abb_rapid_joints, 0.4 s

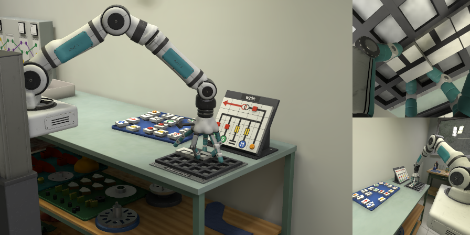R joints 41 51 84 2 47 -43, 527 -391 899, 0 4 -100, 100 2 0, 49, tips 0 -33 147, 112 -36 129, 19 27 146, -19 26 147, -111 -36 129. Torso joints 744. Base. Camera -882 -1652 1574, 68 68 -27, 70 -71 -1
MoveAbsJ [40.6,50.6,83.6,2.2,47.5,-43.5], vmax, fine, tool0;
g_MoveTo 49.4;
Set_thumb [0.0,-33.2,146.7];
Set_index [111.5,-36.5,129.2];
Set_middle [18.7,26.5,146.5];
Set_ring [-19.1,26.2,146.5];
Set_little [-111.4,-36.2,129.3];
Set_torso [744.2];
Set_base [0.0,0.0,0.0];

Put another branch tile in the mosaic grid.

MoveAbsJ [40.6,50.7,83.5,2.2,47.4,-43.4], vmax, fine, tool0;
g_MoveTo 50.9;
Set_thumb [0.0,-33.8,145.9];
Set_index [111.6,-36.6,129.1];
Set_middle [18.9,27.7,146.5];
Set_ring [-20.1,26.6,146.6];
Set_little [-111.5,-36.4,129.2];
Set_base [0.2,-0.1,0.0];
